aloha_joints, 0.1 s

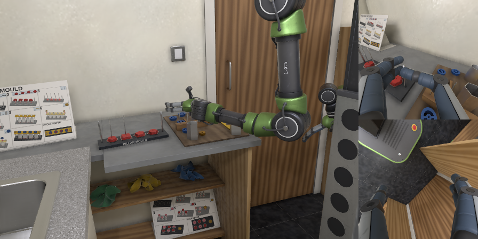R joints -37 -42 129 -4 -109 -2, 179 -160 824, 26 16 -95, 72 62 30, 126, tips 0 -75 146, 12 74 147, -12 74 147. L joints 27 -14 110 76 -48 17, 568 368 1010, 92 36 -13, 36 -93 -3, 0, tips 0 -22 123, 12 -38 146, -12 -38 147. Torso joints 678. Base. Camera -605 881 1384, 86 -39 -33, -43 -90 -6
[0.479, -0.250, 1.915, 1.325, -0.835, 0.298, 0.00, 0.000, -0.022, 0.123, 0.012, -0.038, 0.146, -0.012, -0.038, 0.147, -0.649, -0.740, 2.249, -0.063, -1.895, -0.043, 1.00, 0.000, -0.075, 0.146, 0.012, 0.074, 0.147, -0.012, 0.074, 0.147, 0.678, 0.000, 0.000, 0.000]

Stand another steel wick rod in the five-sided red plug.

[0.268, -0.288, 1.809, 1.559, -0.604, 0.010, 0.00, 0.000, -0.022, 0.123, 0.012, -0.037, 0.147, -0.012, -0.038, 0.146, -0.649, -0.739, 2.249, -0.063, -1.895, -0.043, 1.00, 0.000, -0.075, 0.146, 0.012, 0.074, 0.147, -0.012, 0.074, 0.147, 0.677, 0.000, 0.000, 0.000]
